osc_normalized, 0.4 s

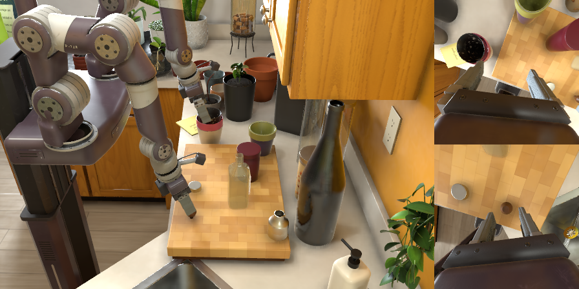R 337 -187 123, 26 14 -95, 47 -88 -1, 51. L 370 150 232, 30 17 -94, 20 -97 -11, 94. Camera 457 -1029 898, -3 83 -56, 100 3 -1

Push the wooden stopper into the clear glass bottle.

[0.046, 0.032, -0.178, 0.000, 0.000, 0.000, -0.09, 0.000, 0.000, 0.000, 0.000, 0.000, 0.000, -1.00]
